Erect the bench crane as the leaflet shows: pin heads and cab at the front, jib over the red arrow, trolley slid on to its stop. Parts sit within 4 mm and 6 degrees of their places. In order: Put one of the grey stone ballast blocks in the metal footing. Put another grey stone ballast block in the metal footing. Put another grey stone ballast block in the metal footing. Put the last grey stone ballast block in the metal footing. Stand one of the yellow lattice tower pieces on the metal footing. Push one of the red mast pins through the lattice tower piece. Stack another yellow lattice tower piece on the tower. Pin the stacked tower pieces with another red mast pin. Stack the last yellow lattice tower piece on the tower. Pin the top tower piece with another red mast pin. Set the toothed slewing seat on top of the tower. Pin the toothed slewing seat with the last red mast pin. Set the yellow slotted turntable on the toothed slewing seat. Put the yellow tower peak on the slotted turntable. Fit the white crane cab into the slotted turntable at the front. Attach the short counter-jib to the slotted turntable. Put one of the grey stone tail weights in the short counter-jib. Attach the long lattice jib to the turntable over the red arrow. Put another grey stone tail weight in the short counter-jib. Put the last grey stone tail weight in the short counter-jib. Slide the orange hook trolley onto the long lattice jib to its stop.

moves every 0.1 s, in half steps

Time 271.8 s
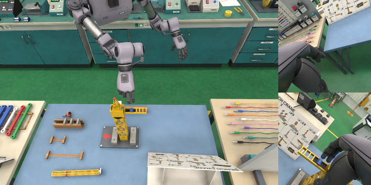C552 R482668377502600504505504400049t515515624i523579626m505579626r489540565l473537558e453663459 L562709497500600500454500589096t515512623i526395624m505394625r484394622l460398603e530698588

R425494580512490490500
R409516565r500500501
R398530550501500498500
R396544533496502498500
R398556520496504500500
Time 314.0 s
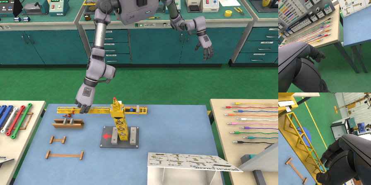C552 R423679365449586497502498400021t515528624i522564625m505564626r488543557l472540551e425684453 L606709497500600500453500589096t515512623i526395624m505394625r484394622l460398603e574698588

R484440537494502506500t500495500i501507500m500507499r500499505l500499504
R473464567494502511500t500492500i501509500m500509500r500499505l500499505
R463498589496504511500t500491500i501510500m500510500r500499504l500499504
R457534595497504514500t500491500i501508500m500509500r500499504l500499503
R455560587500504513500l500499502
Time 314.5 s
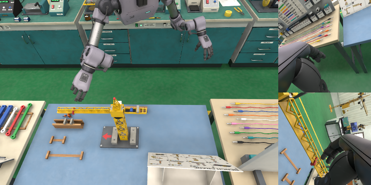C552 R415673382442581494501493400044t515517624i523577625m505576625r489541564l473538558e408685462 L606709497500600500454500589096t515512623i526395624m505394625r484394622l460398603e574698588

R455580566502504513500
R451592548504504514500
R448598529505504512500
R445600513504504509500
R441598500503504506500
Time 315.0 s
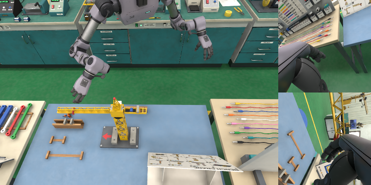C552 R402696394433574498498495400050t515514624i523579625m505579625r489541566l473537559e388682481 L606709497500600500454500589096t515512623i526395624m505394625r484394622l460398603e574698588

R438594489503502506500
R433594484503502506500
R433594482503500506500
R433594482503500504500
R433590484503500504500
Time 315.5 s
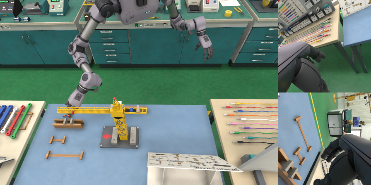C552 R385720390429570502496499400050t515514624i523579625m505579625r489541566l473537559e386683487 L606709497500600500453500589096t515512623i526395624m505394625r484394622l460398603e574698588

R440582485503500504500
R446572487501500503500
R460554490501500503500
R472536494
R487520495
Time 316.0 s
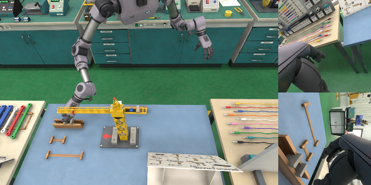C552 R373737388427568504495501400050t515514624i523579625m505579625r489541566l473537559e390686488 L606709497500600500453500589096t515512623i526395624m505394625r484394622l460398603e574698588

hold
hold
R500498500
R500502500
R504514500
R512528500
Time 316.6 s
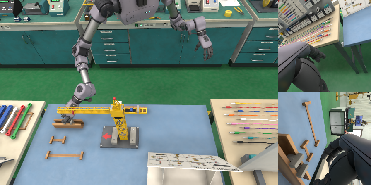C552 R372738387427568503496500400050t515514624i523579625m505579625r489541566l473537559e391687488 L606709497500600500454500589096t515512623i526395624m505394625r484394622l460398603e574698588

R516544500
R517552498
R513552498
R508544498497500501500t500503500i500498500m500498500
R504534500t500506500i500495500m500495500
